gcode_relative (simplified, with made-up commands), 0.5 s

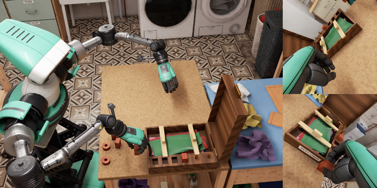R 516 -139 127, 1 -1 -100, 96 28 0, 17, tips 15 31 124, 21 63 125, 4 62 126, -13 57 122, -27 59 109. L 608 213 141, 25 2 -97, -29 96 -6, 4, tips 15 -38 125, 21 -56 125, 4 -56 125, -12 -57 121, -27 -59 109. Base. Camera 716 -871 1171, -16 70 -70, 98 18 -4

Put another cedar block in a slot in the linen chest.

T1 G91 G1 X86.4 Y-1.2 Z-0.3 A0.3 B-0.1 C-1.2 S2.3
T2 G91 G1 X0.0 Y0.0 Z0.0 A0.0 B0.0 C0.0 S3.9
